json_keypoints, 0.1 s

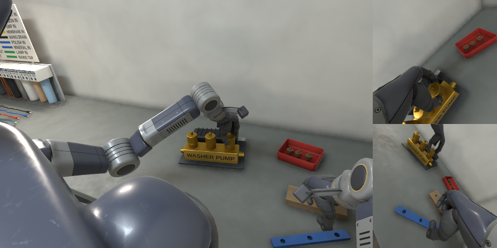R 448 -338 96, 0 0 -100, 84 54 0, 22, tips 17 21 107, 17 72 108, 6 44 74, -10 40 66, -21 39 59. L 638 -37 101, -1 0 -100, -100 4 1, 30, tips 16 -25 124, 24 -70 125, 6 -69 125, -10 -40 61, -21 -39 55. Base. Camera -1 -334 594, 69 51 -51, 54 -84 -11
{"right": {"points": [447.5, -338.5, 216.0, 430.1, -349.7, 96.0, 465.0, -327.2, 96.0], "thumb": [16.6, 21.4, 106.8], "index": [16.7, 72.3, 107.5], "middle": [5.9, 43.5, 74.2], "ring": [-10.1, 40.3, 66.1], "little": [-21.2, 39.0, 59.2]}, "left": {"points": [639.0, -37.9, 221.3, 613.3, -36.5, 101.4, 663.4, -38.4, 101.1], "thumb": [16.1, -24.5, 123.7], "index": [24.0, -70.0, 125.0], "middle": [6.2, -69.5, 124.7], "ring": [-9.6, -40.1, 61.2], "little": [-20.6, -39.5, 55.1]}, "base": [0.0, 0.0, 0.000]}

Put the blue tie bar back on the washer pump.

{"right": {"points": [447.3, -338.6, 216.1, 429.9, -349.9, 96.1, 464.7, -327.4, 96.1], "thumb": [17.2, 21.2, 106.5], "index": [16.7, 72.5, 107.6], "middle": [5.9, 43.5, 74.6], "ring": [-10.1, 40.3, 66.6], "little": [-21.6, 39.0, 58.7]}, "left": {"points": [638.7, -37.5, 221.8, 622.9, -28.7, 101.8, 653.8, -46.1, 101.7], "thumb": [17.0, -46.5, 116.9], "index": [22.3, -58.1, 122.0], "middle": [6.1, -58.6, 120.8], "ring": [-9.7, -40.2, 59.1], "little": [-20.7, -39.5, 53.8]}, "base": [0.1, -0.1, 0.000]}
